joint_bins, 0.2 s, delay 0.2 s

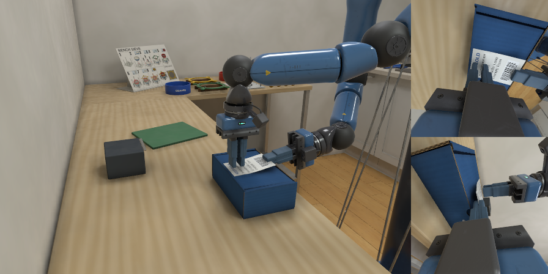R joints -41 -5 81 -90 -45 10, 530 -39 87, 98 -9 -17, 17 -1 99, 0. L joints -26 46 40 0 -86 -69, 622 -47 97, 0 0 -100, -100 9 0, 12. Torso joints 818. Base. Camera 972 581 432, -36 -86 -35, -92 39 -1

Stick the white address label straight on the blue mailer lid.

128 129 127 128 128 128 1 128 131 120 128 133 128 32 128 128 128 128
